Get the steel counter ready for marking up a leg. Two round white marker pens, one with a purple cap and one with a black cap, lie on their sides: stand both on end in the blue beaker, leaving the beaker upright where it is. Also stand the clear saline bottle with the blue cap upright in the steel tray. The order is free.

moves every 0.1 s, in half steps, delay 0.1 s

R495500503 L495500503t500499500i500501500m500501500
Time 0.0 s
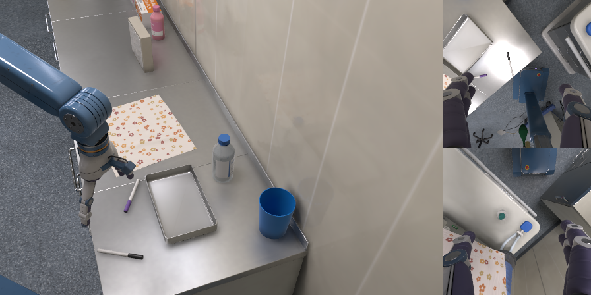C544 R392673293500600500541500591126t500425646i512574647m488574647e314600328 L438682396500600500459500409126t500575645i512426647m488426647e361601430

R496496502 L497506503t500488500i500512500m500512500
L498524506i500512500m500512500
L501544508500496500500t500489500i500511500m500511500
L503556513500494500500t500493500i500511500m500511500
L504562514500492500500t500494500i500511500m500511500
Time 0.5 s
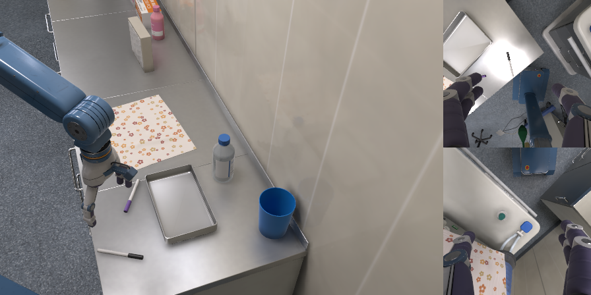C544 R392673293500600500541500591126t500425646i512574647m488574647e314600328 L439690397499600500461500408102t500561646i512441647m488441647e364602431

L503564515498490499500t500495500i500511500m500511500
R495498503 L501566514500490497500t500494500i500511500m500511500
L501564514501492498500t500493500i500511500m500511500
L501564514500492500500t500492500i500511500m500511500
L503566513500490500500t500491500i500512500m500512500
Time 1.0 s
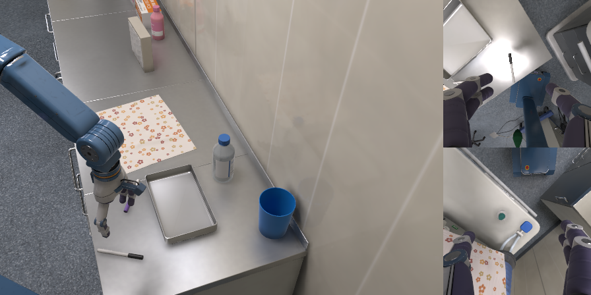C544 R392673293500600500541500591126t500425646i512574647m488574647e314600328 L440707400499600500469500405076t500551646i512458647m488458647e372606431

L504566514500490500500t500491500i500512500m500512500
L503564515500490497500t500491500i500512500m500512500
L503564515500490497500t500492500i500512500m500512500
L501564514501492498500t500489499i500506499m500506499
L501566514500492500500t500488499i500506499m500506499
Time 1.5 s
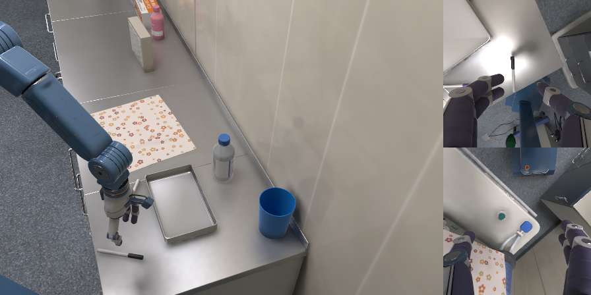C544 R392673293500600500541500591126t500425646i512574647m488574647e314600328 L442725404500600500477500403046t500538646i512475647m488475647e381613432

L501564514500490500500t500488500i500504500m500504500
L501564514500490500500t500498500i500501500m500501500
L501560511500492497500t500494499i500507499m500507499
L501554508t500495500i500501500m500501500
L498546506t500495500
